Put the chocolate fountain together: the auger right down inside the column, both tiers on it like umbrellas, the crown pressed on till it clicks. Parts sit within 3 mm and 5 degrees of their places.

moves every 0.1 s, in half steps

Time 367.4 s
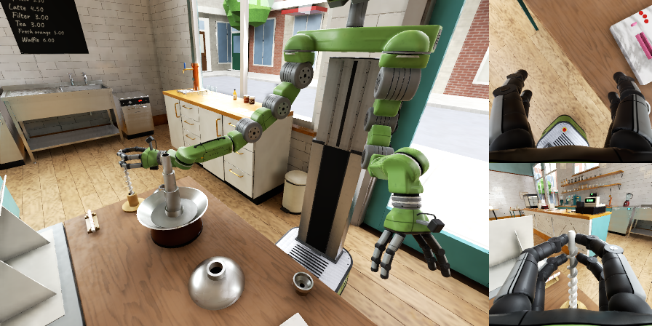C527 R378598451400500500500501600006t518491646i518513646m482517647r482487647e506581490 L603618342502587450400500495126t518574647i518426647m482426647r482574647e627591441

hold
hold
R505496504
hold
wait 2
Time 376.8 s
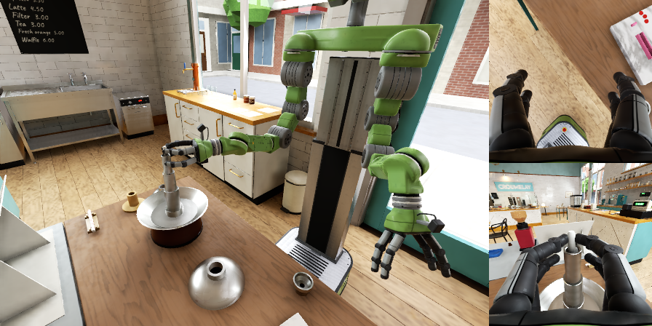C527 R437579417408501460460500592006t518491646i518513646m482531647r482474646e543593501 L603618342502587450400500495126t518574647i518426647m482426647r482574647e627590442

hold
R502502501
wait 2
R501498503t500511494i500481491r500495500
R501496503t500504498i500493498r500499500
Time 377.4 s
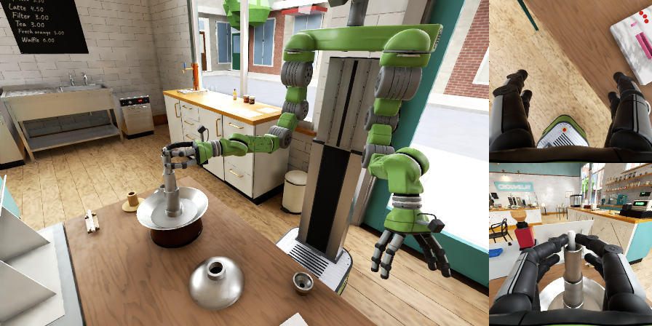C527 R437580417408501460460500592006t518491646i518513646m482531647r482473646e543593501 L603618342502587450400500495126t518574647i518426647m482426647r482574647e627590442

Rt500499500i500501500
Rt500499500m500502500r500501500
Rt500499500i500502500m500503500r500499500
Rt500498500i500502500m500504500r500498500
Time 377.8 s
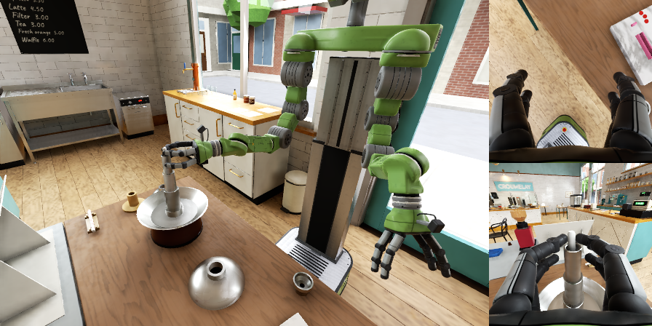C527 R437580417408501460460500592010t518489646i518515647m482532647r482472646e543593501 L603618342502587450400500495126t518574647i518426647m482426647r482574647e627590442

Rt500493500i500507500m500506500r500494500
Rt500482500i500514500m500510500r500489500
Rt500478500i500518500m500514500r500485500
Rt500481500i500516500m500513500r500486500
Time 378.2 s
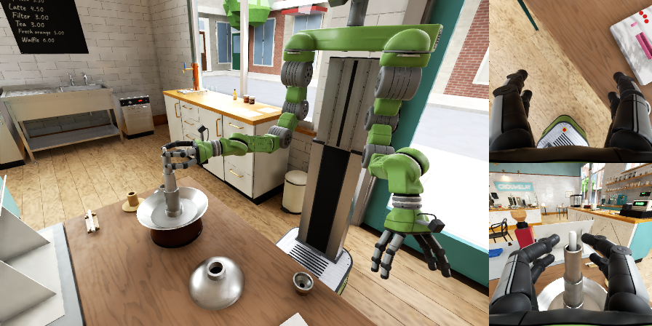C527 R437580417408501460460500592039t518473646i518527647m482542647r482462646e543593501 L603618342502587450400500495126t518574647i518426647m482426647r482574647e627590442

Rm500507500r500492500
Ri500505500m500501500r500498500
Rm500498500r500502500
Rt500495500i500506500m500501500r500499500
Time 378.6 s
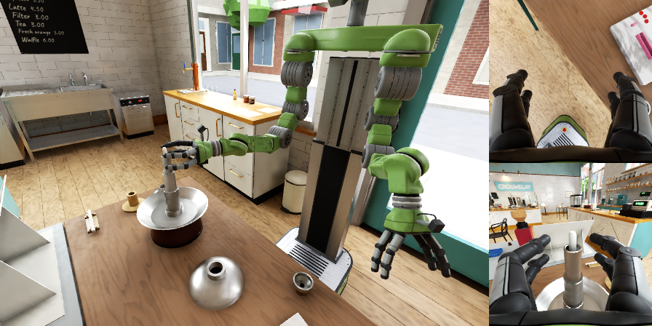C527 R437580417408501460460500592059t518462646i518537647m482548647r482455646e543593501 L603618342502587450400500495126t518574647i518426647m482426647r482574647e627590442

R520498509t500490500i500511500m500507500r500493500
R542500518t500488500i500513500m500510500r500490500
R559512510502496496500m500506499r500494500
R562526494503494495500m500501499r500499500
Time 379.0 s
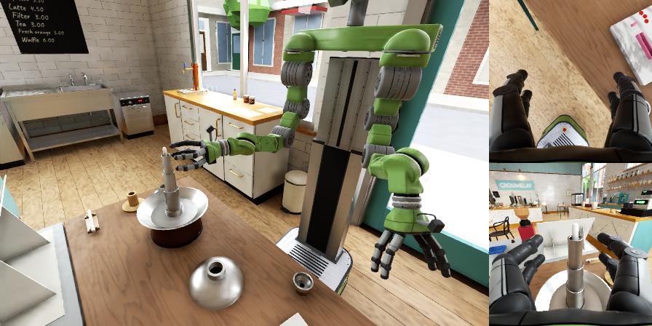C527 R446581419409503458458500591084t518450646i518550647m482556647r482447647e547594505 L603618342502587450400500495126t518574647i518426647m482426647r482574647e627590442

R558544470505490489500m500498500
R552558451507486486500m500497500
R548564441508482484500m500496500r500501500
R549568439509482485500
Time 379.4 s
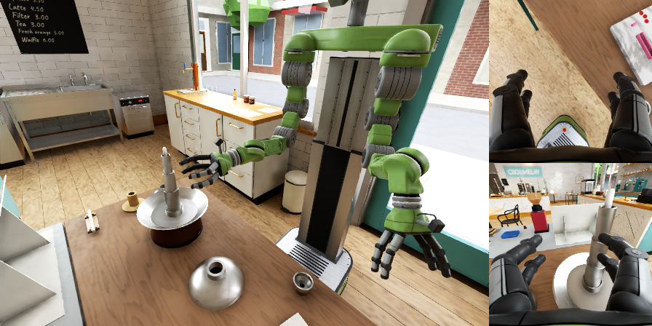C527 R457594408415514450449500586085t518449646i518551647m482553646r482448647e549594506 L603618342502587450400500495126t518574647i518426647m482426647r482574647e627590442

R549568439509482485500
R551566440509482485500
R549564439509482485500
R549566439511482485500
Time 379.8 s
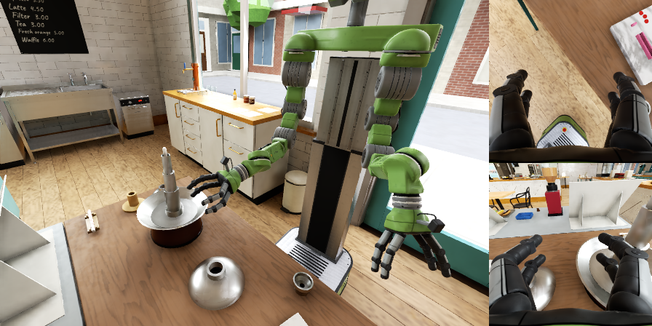C527 R467608394423526442440500580085t518449646i518551647m482552646r482449647e549594501 L603618342502587450400500495126t518574647i518426647m482426647r482574647e627590442

R549566439511482485500
R550566437511482485500
R550566437511482485500
R549566439513482486500
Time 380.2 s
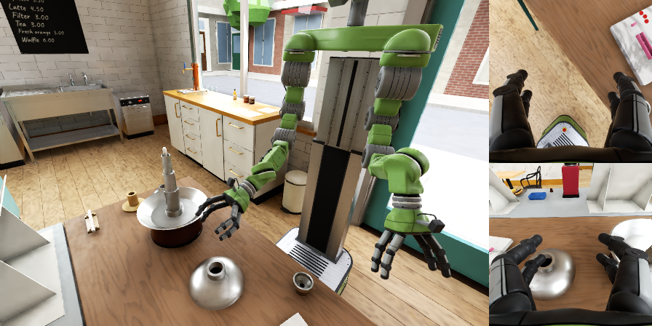C527 R477623381434538436430500572085t518449646i518551647m482552646r482449647e548592494 L603618342502587450400500495126t518574647i518426647m482426647r482574647e627590442

R548564441513482486500
R546562444512482488500
R537552454510484489500
R527538466508488493500
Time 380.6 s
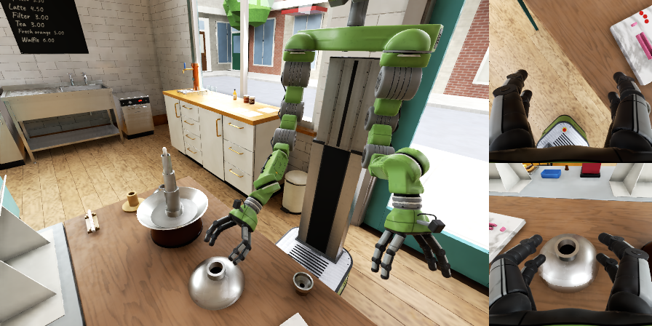C527 R485635370443547433424500565085t518449646i518551647m482552646r482449647e546590484 L603618342502587450400500495126t518574647i518426647m482426647r482574647e627590442

R516518481504494495500
hold
hold
R500498504
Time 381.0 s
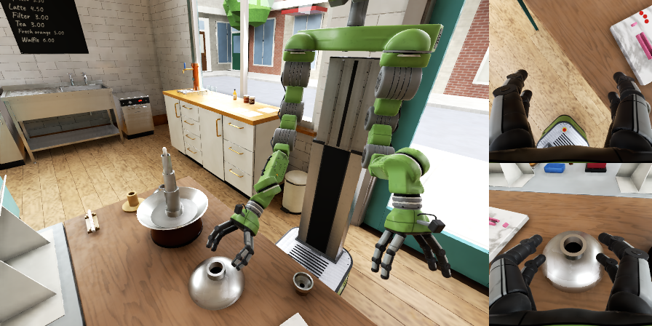C527 R487637368446550432422500563085t518449646i518551647m482552646r482449647e545588481 L603618342502587450400500495126t518574647i518426647m482426647r482574647e627590442

Rt500501500i500499500m500498500r500502500
R491506496500498500500t500506500i500493500m500492500r500507500
R481514489i500495500m500494500r500506500
R477520483t500506500i500490500m500489500r500510500
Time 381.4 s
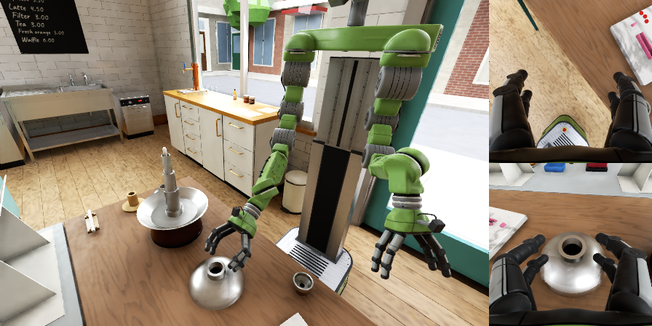C527 R485639366446550432421500562075t518455646i518546647m482546646r482454647e544588479 L603618342502587450400500495126t518574647i518426647m482426647r482574647e627590442

R476520480t500497500i500499500m500499500r500501500
R478518481t500500501i500495500m500496500r500505500
R484514483t500501500m500498500
R491508491t500504500r500503500
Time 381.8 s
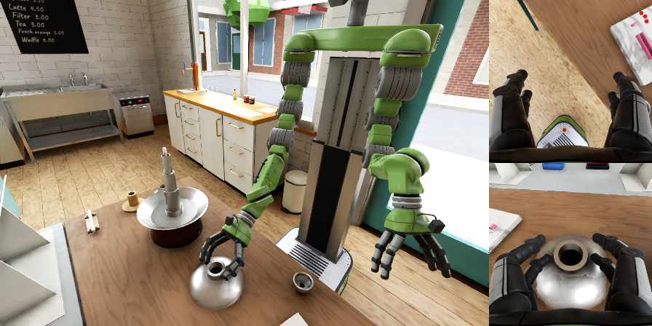C527 R481643361446550432421500562069t518455647i518541647m482541646r482459647e540585473 L603618342502587450400500495126t518574647i518426647m482426647r482574647e627590442

Rt500504500
R501498503t500506500i500491499m500491499r500509499
Rt500517498i500474495m500474495r500526495
Rt500501500i500501500m500496500r500504500
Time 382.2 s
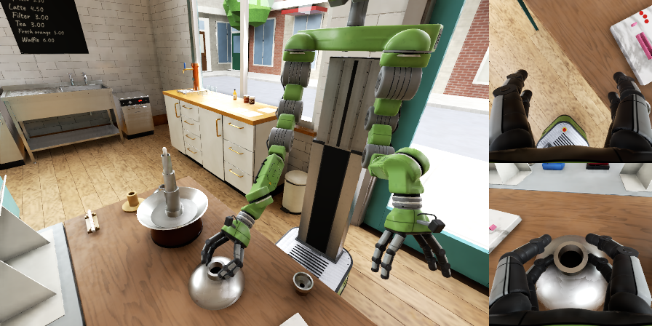C527 R481643361446550432421500562042t518467646i518526645m482533646r482467646e540585472 L603618342502587450400500495126t518574647i518426647m482426647r482574647e627590442

Rm500494501r500509501
Rm500491502r500508502
Rm500492502r500508502
Rm500489501r500510501
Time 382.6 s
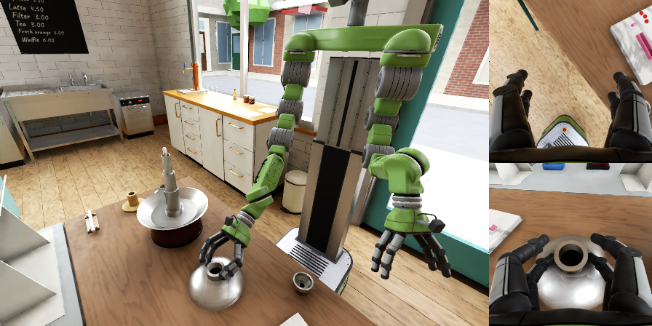C527 R481643361446550432421500562063t518460647i518539647m482534649r482467649e540585472 L603618342502587450400500495126t518574647i518426647m482426647r482574647e627590442

Rm500489500r500511500
hold
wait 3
R498474504
R495442506
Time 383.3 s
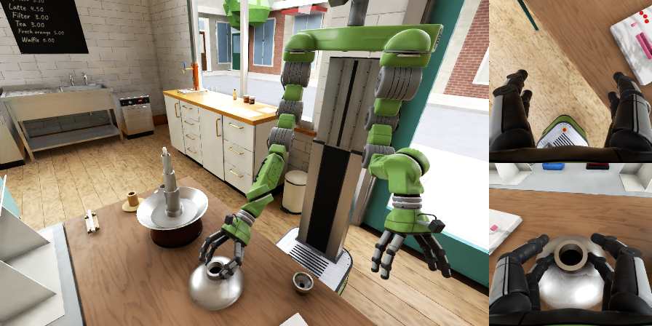C527 R481641362447550432421500562063t518460647i518539647m482534650r482467650e540585472 L603618342502587450400500495126t518574647i518426647m482426647r482574647e627590442

R488408512
R483392523
R479384530e499486530
R477382531
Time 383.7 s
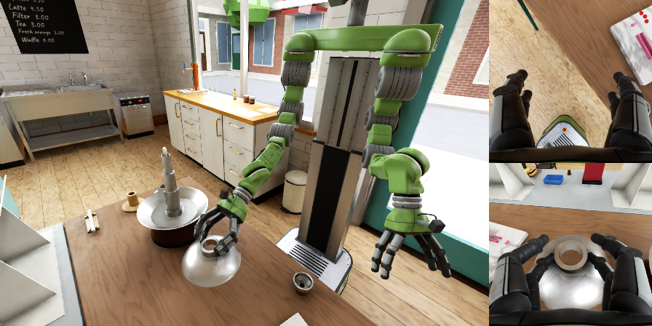C527 R477620366447550432421500562063t518460647i518539647m482534650r482467650e541582479 L603618342502587450400500495126t518574647i518426647m482426647r482574647e627590442

R475384530
R473386529500502500500
R472386531
R471386533
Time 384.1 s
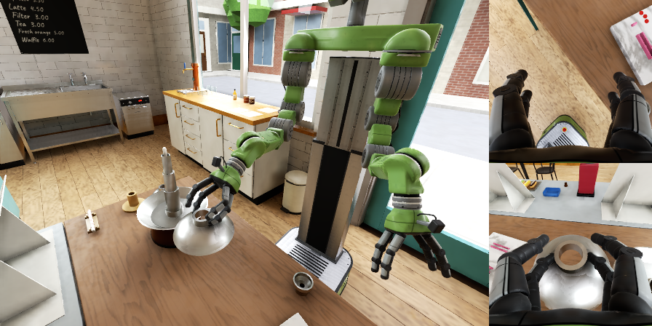C527 R472597372446550432422500562063t518460647i518539647m482534650r482467650e540577483 L603618342502587450400500495126t518574647i518426647m482426647r482574647e627590442

R470386535500504500500
R470386536
R467388537499504502500
R466388539499506502500
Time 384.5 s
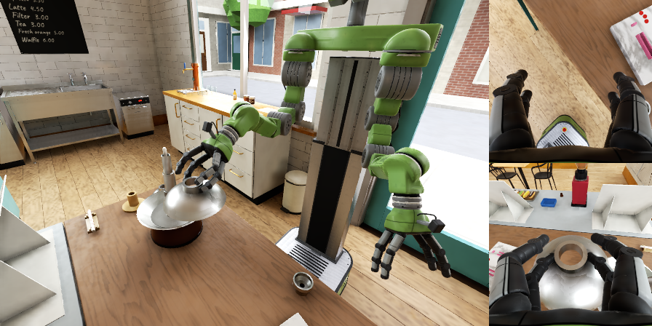C527 R465575379445550433423500564063t518460647i518539647m482534650r482467650e537570484 L603618342502587450400500495126t518574647i518426647m482426647r482574647e627590442

R464392543500508500500
R463396546500508500500
R458404551500510500500
R454408556500512500500
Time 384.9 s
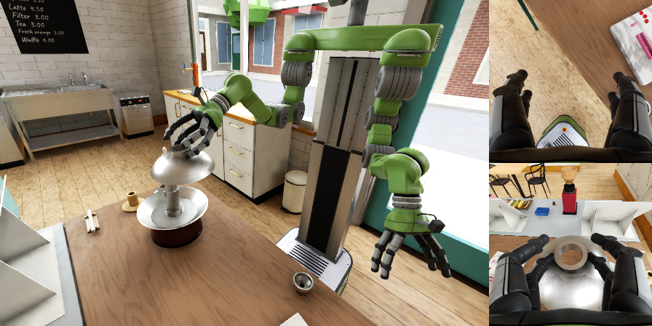C527 R457555389441550437427500569063t518460647i518539647m482534650r482467650e533562484 L603618342502587450400500495126t518574647i518426647m482426647r482574647e627590442

R446424563500516500500
R440444571500522500500e481466508 Le499502497
R437476577500526500500
R440504580500528500500
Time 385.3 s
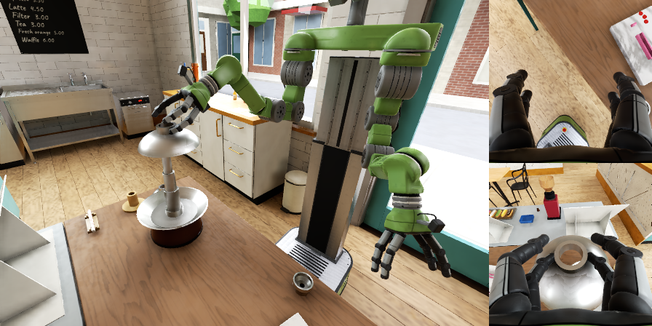C527 R444546403432550447439501579063t518460647i518539647m482534650r482467650e529556486 L603618342502587450400500495126t518574647i518426647m482426647r482574647e627590442

R446530576502528501500
R455542567502524501500
R467560551500518500500
R480568533500512500500
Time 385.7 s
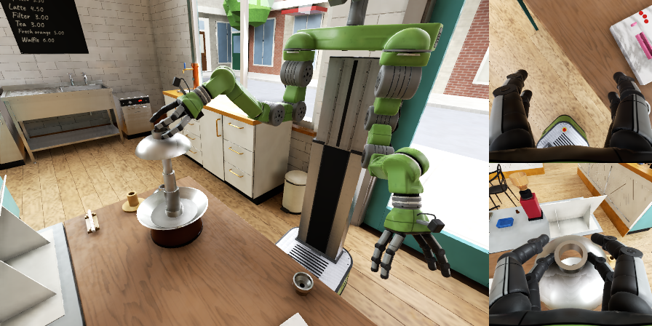C527 R435556416425550458451501587063t518460647i518539647m482534650r482467650e529562490 L603618342502587450400500495126t518574647i518426647m482426647r482574647e627590442

R491566518
R498550508
R503530504500502500500
R504508502
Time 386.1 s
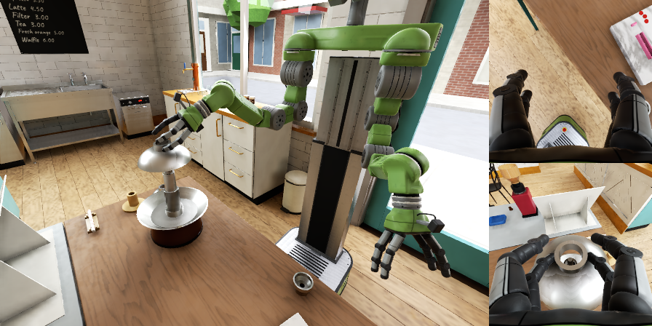C527 R434565417424550459453500588063t518460647i518539647m482534650r482467650e531567493 L603618342502587450400500495126t518574647i518426647m482426647r482574647e627590442

hold
hold
hold
hold
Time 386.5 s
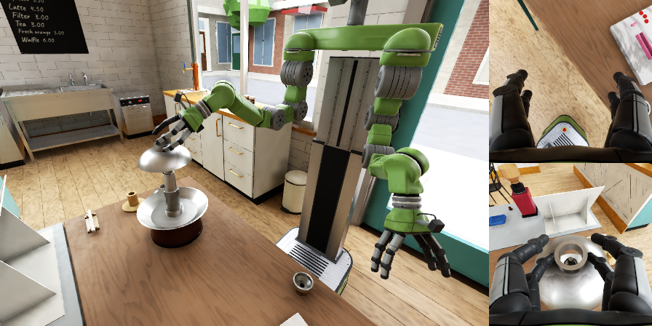C527 R434566417424550460453500588063t518460647i518539647m482534650r482467650e531567493 L603618342502587450400500495126t518574647i518426647m482426647r482574647e627590442

R504506502
R507514503501500503500
R507522503
R504524502
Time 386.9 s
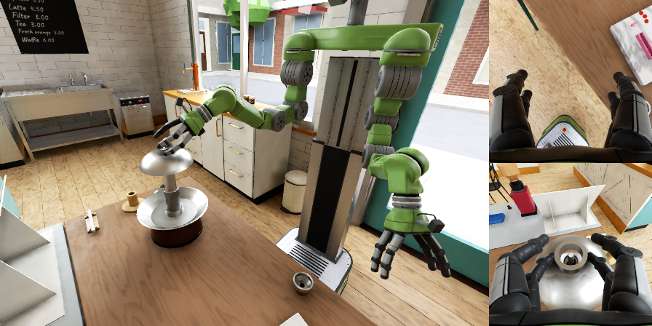C527 R435569417423550460453499588063t518460647i518539647m482534650r482467650e532569494 L603618342502587450400500495126t518574647i518426647m482426647r482574647e627590442

R501528503
R501532503
R501544503
R501554503
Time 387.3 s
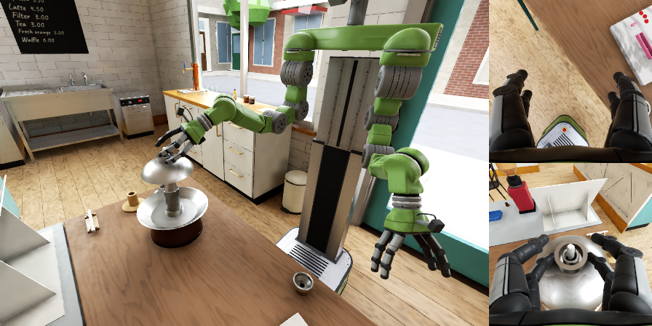C527 R435578417423550460453499588063t518460647i518539647m482534650r482467650e533572495 L603618342502587450400500495126t518574647i518426647m482426647r482574647e627590442

R503556504
R503550504
R504548502
R502550501
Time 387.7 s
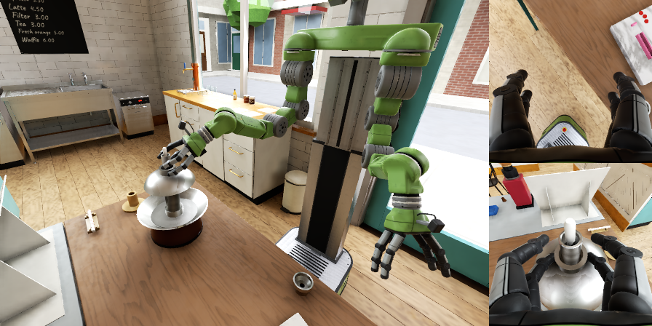C527 R435589417423550460453499588063t518460647i518539647m482534650r482467650e535577496 L603618342502587450400500495126t518574647i518426647m482426647r482574647e627590442

R501556503
R501558503
R501552503
R501540503
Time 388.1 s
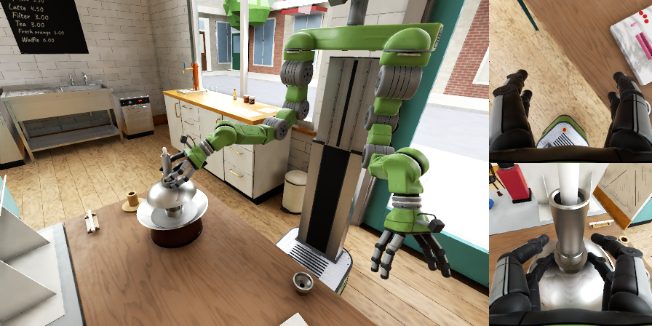C527 R435601417423550460453499588063t518460647i518539647m482534650r482467650e536581498 L603618342502587450400500495126t518574647i518426647m482426647r482574647e627590442

R501528503
R503522504
hold
R502502501
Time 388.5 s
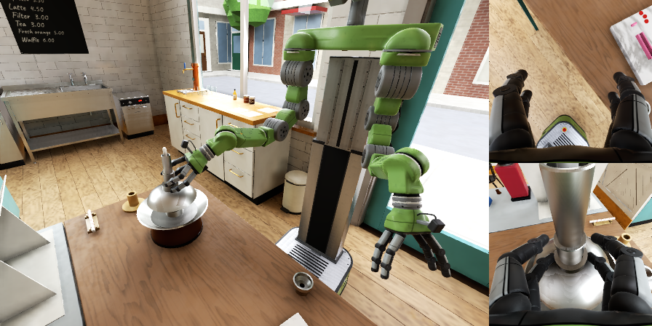C527 R435604417423550460453499588063t518460647i518539647m482534650r482467650e537582498 L603618342502587450400500495126t518574647i518426647m482426647r482574647e627590442

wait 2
R501500503m500492499r500508499
R501498503m500497500r500503500
Rm500501500r500499500
Rt500498500i500502500m500501500r500499500
Rt500497500i500503500m500502500r500498500
Rt500496500i500504500m500502499r500498499
Rt500494500i500506500m500506499r500495499
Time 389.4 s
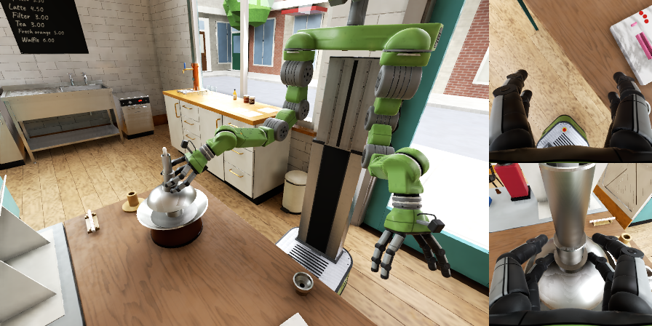C527 R435604417423550460453499588068t518457647i518542647m482536650r482465650e537582498 L603618342502587450400500495126t518574647i518426647m482426647r482574647e627590442

Rt500490500i500510500m500513497r500488497
Rt500488500i500512500m500516497r500483497
Rt500493500i500508500m500511498r500487498
Rt500499500i500503500m500505499r500493499
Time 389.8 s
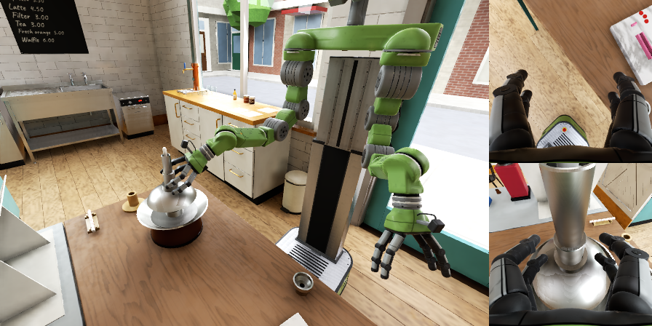C527 R435604417423550460453499588092t518445647i518553647m482551647r482450647e537582498 L603618342502587450400500495126t518574647i518426647m482426647r482574647e627590442

R506494505t500509500i500496500m500496500r500503500
R525482516m500496500r500503500
R541468535499502497500i500496500m500496500r500504500
R543462564502506496500i500496500m500497500r500503500
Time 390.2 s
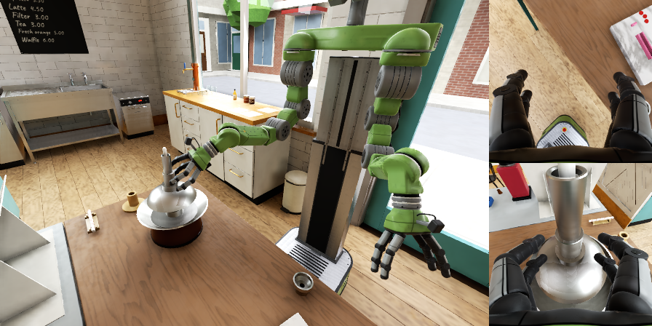C527 R440601421423550460454500589080t518454647i518550647m482548647r482451647e540582501 L603618342502587450400500495126t518574647i518426647m482426647r482574647e627590442

R531460588503508495500i500496500m500498500
R518468603503510493500t500497500i500498500m500497500
R503476610504514491500t500508500i500485499m500484499r500515499
R493486614505516489500t500501500i500499500m500500499r500501500
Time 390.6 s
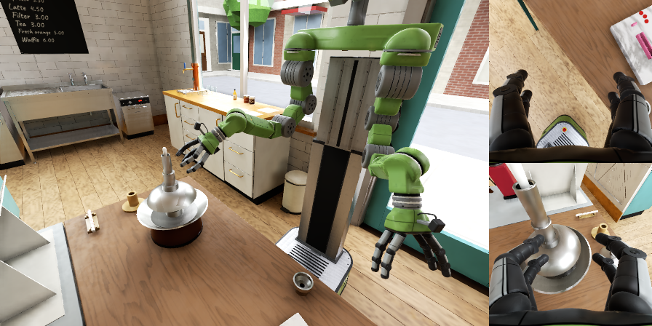C527 R444595441423554466460500592074t518454647i518544647m482542647r482456647e547582511 L603618342502587450400500495126t518574647i518426647m482426647r482574647e627590442

R485496612506516487500m500504500
R473512609507518486500r500493500
R462528604507520486500e493488510 Le500502500
R451546590505520485500m500501500
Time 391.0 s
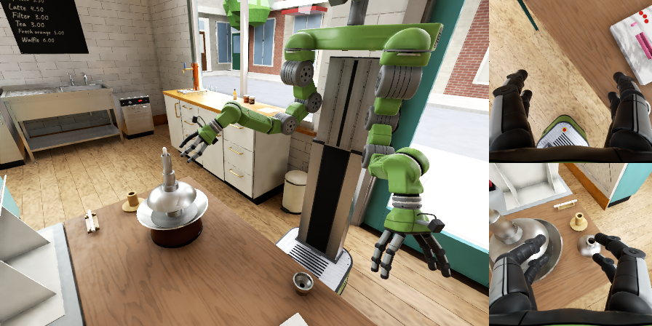C527 R439597463426563477471500596074t518455647i518545647m482546647r482455647e549580515 L603618342502587450400500495126t518574647i518426647m482426647r482574647e627590441

R443560573504518486500
R436574552504516486500
R433584535503516488500
R432588517502516490500
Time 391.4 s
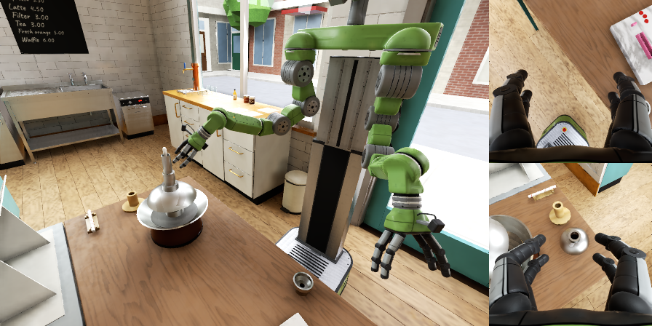C527 R426612475430570487482500598075t518455647i518545647m482546647r482454647e540581513 L603618342502587450400500495126t518574647i518426647m482426647r482574647e627590441

R436590505502514490500
R438590495502512492500
R443582491501510494500
R457564488500508496500
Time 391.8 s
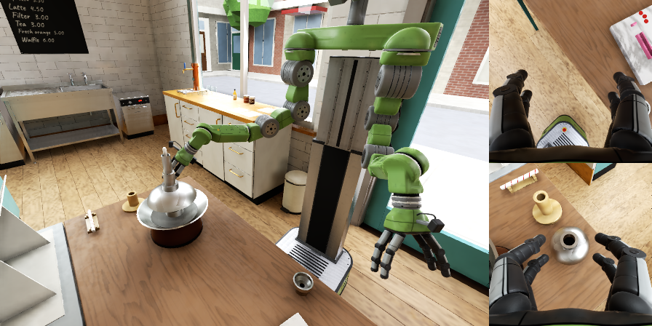C527 R413631475434575494491500600075t518455647i518546647m482546647r482454647e526581508 L603618342502587450400500495126t518574647i518426647m482426647r482574647e627590442

R471542491500506496500
R487520494
hold
hold
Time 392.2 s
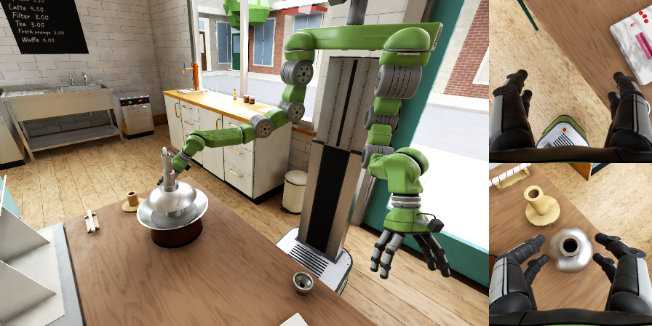C527 R409637473436577496494500600075t518455647i518546647m482546647r482454647e520581505 L603618342502587450400500495126t518574647i518426647m482426647r482574647e627590442

hold
hold
R502500501
R501500498
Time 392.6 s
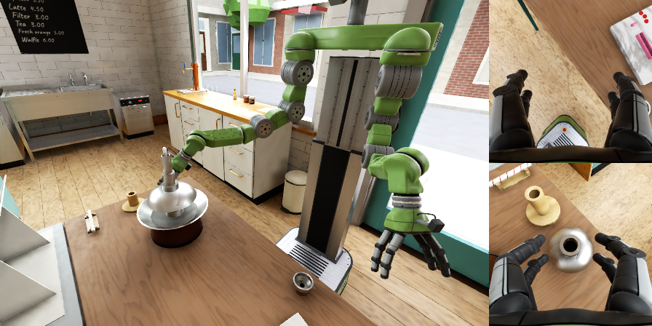C527 R409637473436577496494500600075t518455647i518546647m482546647r482454647e520581505 L603618342502587450400500495126t518574647i518426647m482426647r482574647e627590442

hold
hold
hold
R493510501t500503500i500496500m500496500r500503500
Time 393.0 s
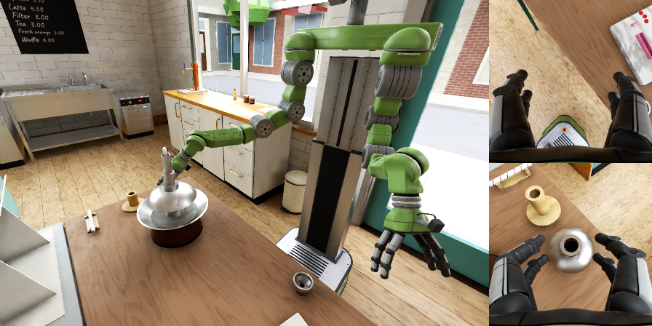C527 R409637473436577496494500600075t518455647i518545647m482546647r482454647e520581505 L603618342502587450400500495126t518574647i518426647m482426647r482574647e627590442

R484524501t500509500i500491500m500491500r500509500
R478530501t500503500i500495500m500495500r500505500
R478530501t500514498i500480497m500480497r500520497
R480526500t500503500i500497500m500497500r500503500
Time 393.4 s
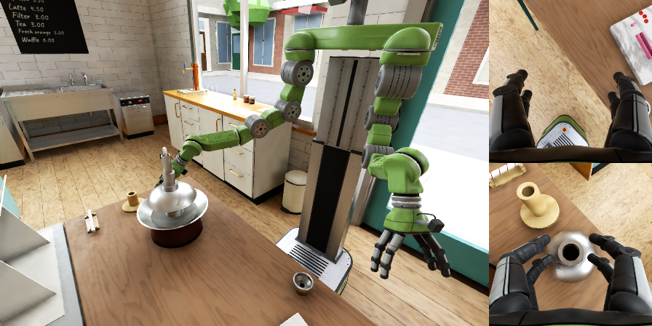C527 R404644473436577496494500600050t518466646i518532646m482532646r482467646e515580504 L603618342502587450400500495126t518574647i518426647m482426647r482574647e627590442

R485520499t500506499i500493499m500493499r500507499
R491508500t500498501i500505501m500504501r500496501
Rt500499500
hold
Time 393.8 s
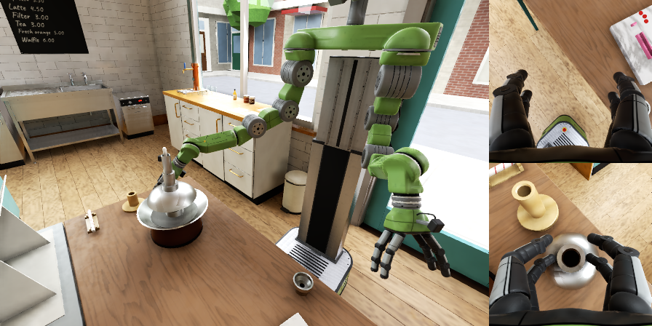C527 R402646473436577496494500600053t518465647i518534647m482534646r482466647e512580503 L603618342502587450400500495126t518574647i518426647m482426647r482574647e627590442

hold
Rm500501500
hold
Rm500490501r500511501
hold
Rm500489500r500511500
